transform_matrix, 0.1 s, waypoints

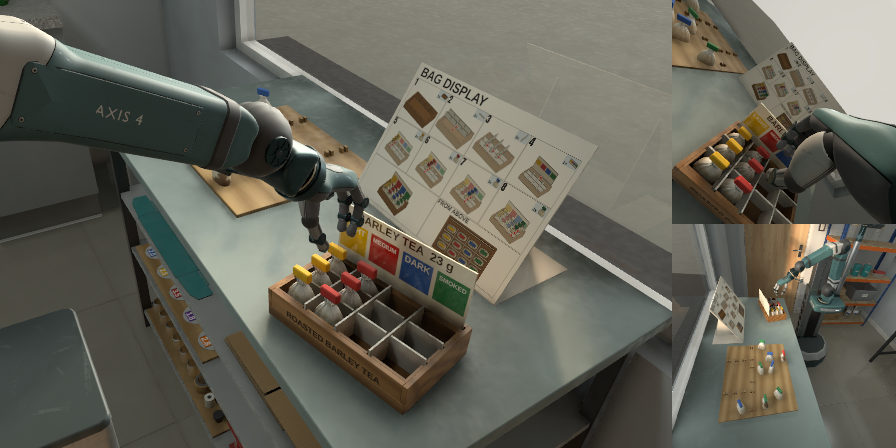R 180 -456 191, -3 -14 -99, 31 -94 13, 31, tips 15 24 124, 21 70 125, 4 70 125. Base. Camera -340 -110 642, 68 -46 -57, -53 -85 5
matrix: 0.951 0.307 -0.029 0.180 0.300 -0.943 -0.143 -0.456 -0.071 0.127 -0.989 0.191; gripper: 0.031; thumb: 0.015 0.024 0.124; index: 0.021 0.070 0.125; middle: 0.004 0.070 0.125
base: 0.000 0.000 0.000

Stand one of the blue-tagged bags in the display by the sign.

matrix: 0.904 0.426 -0.032 0.255 0.411 -0.889 -0.203 -0.565 -0.114 0.171 -0.979 0.184
